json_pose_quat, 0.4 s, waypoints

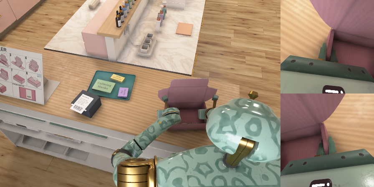R 544 -123 24, 65 0 -76, 0 -100 1, 9. L 542 87 23, 63 1 -77, 0 -100 -1, 9. Base. Camera -141 220 1007, 64 1 -76, -1 -100 -2
{"right": {"position": [0.544, -0.123, 0.024], "rotation": [0.003, 0.938, 0.002, 0.345], "gripper": 0.009}, "left": {"position": [0.542, 0.087, 0.023], "rotation": [0.003, -0.942, 0.000, -0.336], "gripper": 0.009}, "base": [0.000, 0.000, 0.000]}

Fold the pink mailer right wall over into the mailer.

{"right": {"position": [0.545, -0.123, 0.025], "rotation": [0.000, 0.941, 0.001, 0.339], "gripper": 0.028}, "left": {"position": [0.544, 0.087, 0.024], "rotation": [0.003, -0.940, 0.000, -0.342], "gripper": 0.031}}
